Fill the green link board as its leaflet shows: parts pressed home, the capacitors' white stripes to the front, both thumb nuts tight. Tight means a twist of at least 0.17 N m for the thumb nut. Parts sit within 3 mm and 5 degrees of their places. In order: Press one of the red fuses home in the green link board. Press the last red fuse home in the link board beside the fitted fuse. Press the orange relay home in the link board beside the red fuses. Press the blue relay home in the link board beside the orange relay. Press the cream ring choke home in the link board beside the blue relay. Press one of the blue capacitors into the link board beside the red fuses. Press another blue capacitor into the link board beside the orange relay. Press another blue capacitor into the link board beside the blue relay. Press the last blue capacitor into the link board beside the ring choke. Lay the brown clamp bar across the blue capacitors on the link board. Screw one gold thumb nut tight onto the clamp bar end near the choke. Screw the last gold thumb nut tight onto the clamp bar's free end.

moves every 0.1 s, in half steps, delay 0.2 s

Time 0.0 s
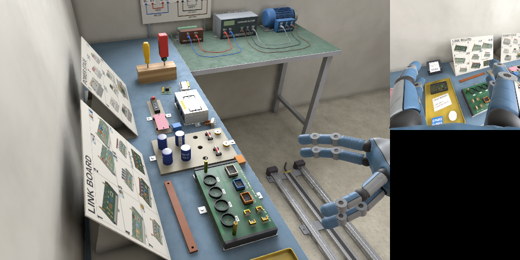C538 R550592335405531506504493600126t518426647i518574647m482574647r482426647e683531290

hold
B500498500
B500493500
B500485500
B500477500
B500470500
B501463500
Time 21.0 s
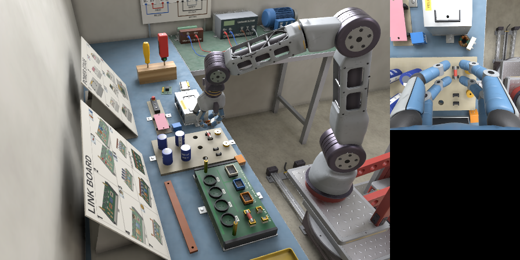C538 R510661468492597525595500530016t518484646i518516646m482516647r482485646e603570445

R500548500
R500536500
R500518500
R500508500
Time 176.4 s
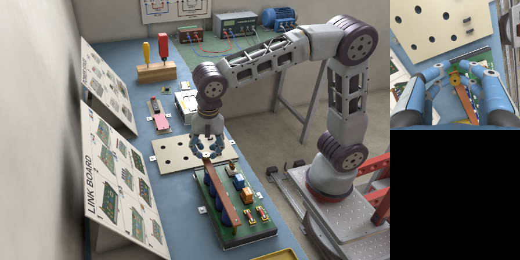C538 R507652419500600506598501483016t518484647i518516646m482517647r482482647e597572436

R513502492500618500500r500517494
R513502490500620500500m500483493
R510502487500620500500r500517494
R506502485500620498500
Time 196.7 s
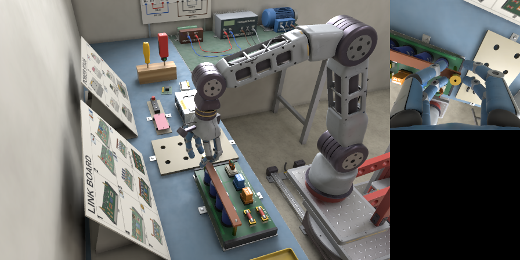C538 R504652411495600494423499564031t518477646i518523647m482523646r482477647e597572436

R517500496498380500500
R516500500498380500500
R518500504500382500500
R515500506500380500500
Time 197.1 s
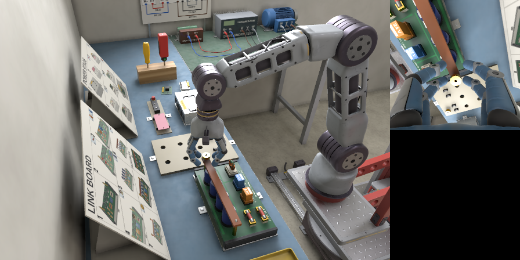C538 R507652410500600493400499496031t518477646i518523647m482523646r482477647e597572436

R515498510500380500500
R510500513500380500500
R508500515500382500500
R506502517500382500500
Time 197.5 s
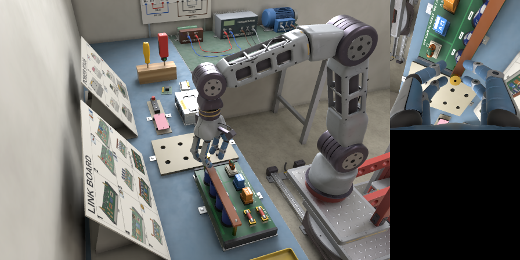C538 R510652412504600495436499423031t518477646i518523647m482523646r482477647e597572436

R502500516500380500500
R498500516500380500500
R494500517502380500500
R492500515500382500500
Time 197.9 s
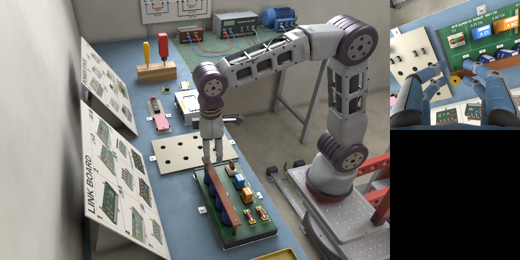C538 R511652415506600500513500401031t518477646i518523647m482523646r482477647e597572436

R490500513500380500500
R487502510500380500500
R485504508500384500500
R485504504500402500500
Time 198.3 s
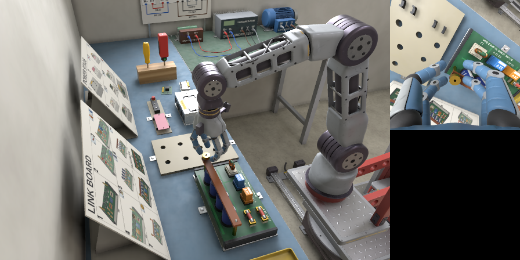C538 R509652419502600505588500452031t518477646i518523647m482523646r482477647e597572436

R490502501500426500500
R494500499500458502500
hold
R500500500500498500500
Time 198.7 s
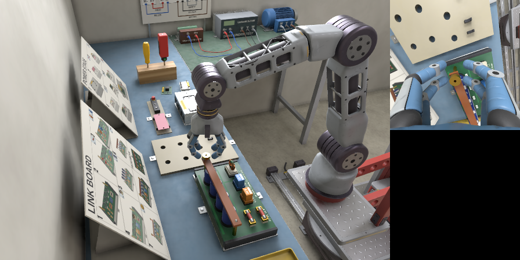C538 R506653419499600506600501504031t518477646i518523647m482523646r482477647e597572436

hold
hold
Rt500503500i500497500m500497500r500504500
R500500500500502500500t500505500i500495500m500496500r500505500
R500500500500504500500m500496500r500505500
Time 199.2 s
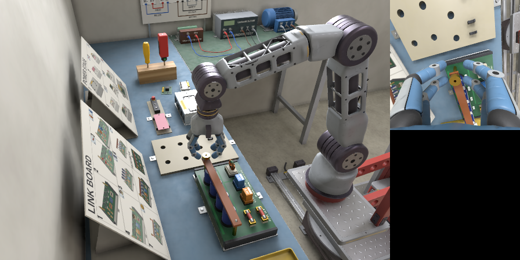C538 R506653419499600506600501505031t518477646i518523647m482523646r482477647e597572436

R502500500500508500500t500505500i500495500m500496500r500505500
R504500501502528500500i500496500m500496500r500501500
R508500499502554500500t500501500i500499500m500499500r500502499
R513500496500584500500t500507497i500488495m500488495r500515494
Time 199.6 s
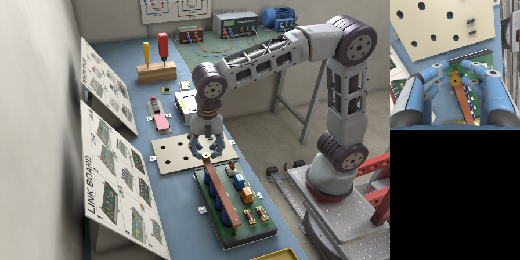C538 R507653419499600506600501502020t518482646i518518647m482519646r482481647e597572436

R515500494500606500500t500517492i500475488m500474488r500528487
R515500492500616500500t500525486i500465479m500463478r500539477
R513498490500618498500t500517490i500476485m500464479
R510498487500620500500t500492505i500512506m500499502r500502501
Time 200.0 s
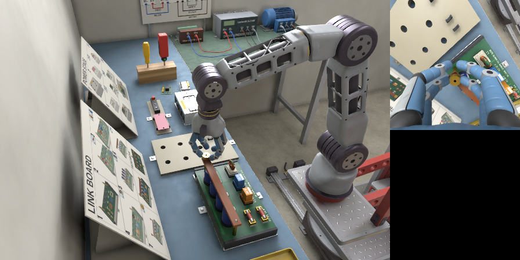C538 R509653419502600506588501452000t518492643i518506642m482517646r482483646e597572436

R506498485500620500500t500491504i500513506
R504498482500620500500t500492503
R500502482498620500500m500497500r500504499
R496502483500620500500m500496499r500505499
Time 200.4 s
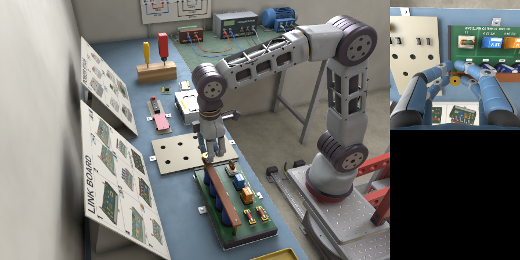C538 R511652416506600502523500403006t518488646i518510645m482518647r482482647e597572436

R494502485500618500500
R490502487500618500500t500501500m500495498r500506498
R487500488500620500500m500495498
R485500492500620500500m500494498r500507498
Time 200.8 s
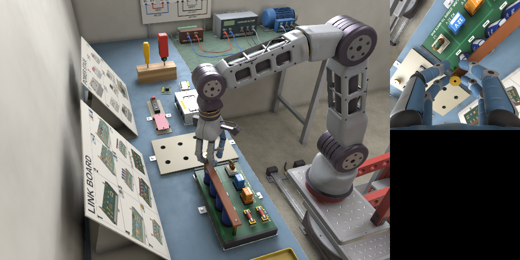C538 R510653412505600496444500417016t518484646i518516647m482518648r482482648e597572436

R483500494500620500500m500493498r500507498
R482500498498620500500
R482500502500620500500m500492497r500508497
R485500506500618500500m500492497
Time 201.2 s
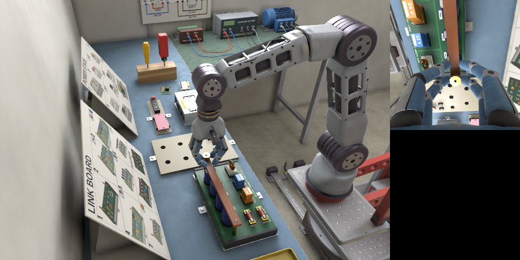C538 R507653410500600493400500496015t518485646i518516647m482518648r482482647e596573436

R485502508500618500500m500491497r500509497
R488500513500620502500r500509497
R490500515502620500500m500490497
R494500515502620500500
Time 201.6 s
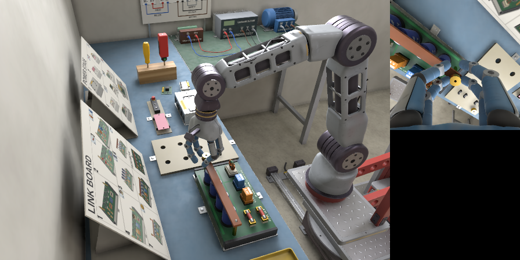C538 R503653412495600494430501571015t518485646i518516647m482518647r482483647e596572436

R496500516500620500500m500489496r500510496
R502500516500620500500
R504500517500618500500m500488496r500510496
R508500515500618500500r500511496
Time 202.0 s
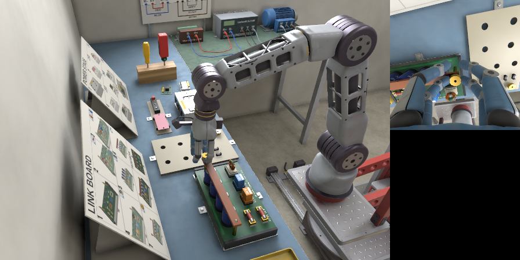C538 R502653415492600499495500600015t518485646i518516647m482518647r482483647e597572436

R510500513500616500500m500488496
R511500510502600500500m500487496r500512496
R509500505502576500500
R506500503500542500500m500487495
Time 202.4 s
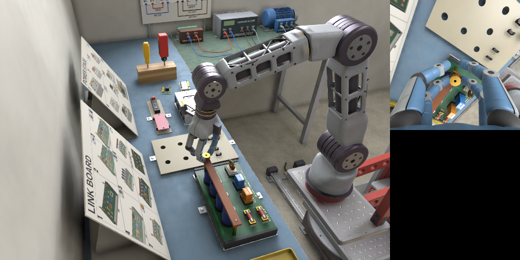C538 R504653418494600505576501565015t518485646i518516647m482517647r482483647e597572436

Rm500486495r500513495
R500500500500504500500
Rm500486495r500514495
hold
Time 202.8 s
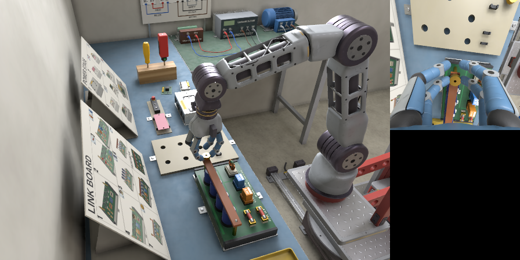C538 R505653419496600506590501543015t518485646i518516647m482517647r482483647e597572436

Rm500485494r500514495
Rt500496500i500504500m500489495r500510495
R500500500500498500500t500492500i500507500m500493495r500506496
R500500500500496500500t500492500i500507500m500495495r500504496
R500498498500494500500m500496496r500503497
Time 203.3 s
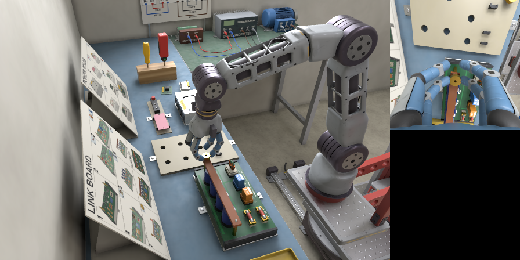C538 R505653419496600506590501543019t518483646i518518647m482517647r482483646e597572436

R498498498500482500500m500497498r500503498
R494496497500460500500m500498499r500502499
R491496495498432500500m500499499r500501499
R489496490498404500500m500501500r500500499
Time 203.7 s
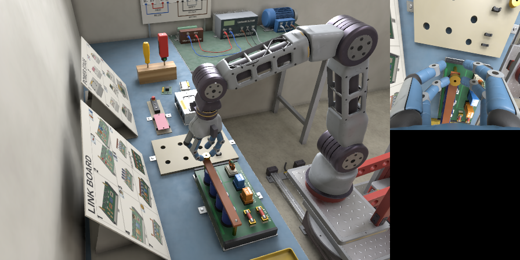C538 R504653419495600506586501551031t518476646i518523647m482518644r482482645e597572436

R492498487500388500500r500499500
R494498483500382500500m500501501r500499501
R496500483500380500500m500501501r500498501
R498500484500380500500m500503502r500497502
